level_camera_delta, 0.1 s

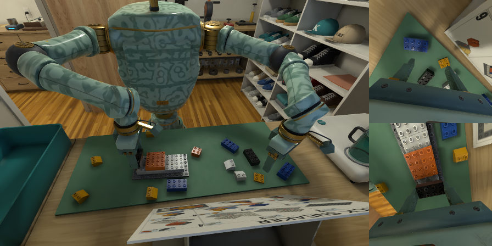R -155 444 354, 0 100 0, 1 0 -100, 62. L 296 454 339, -1 100 0, -81 -1 -59, 77. Base. Camera 1366, 0 65 76, 100 0 0

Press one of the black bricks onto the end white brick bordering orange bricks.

R506501501500494500490 L546511499500492499500
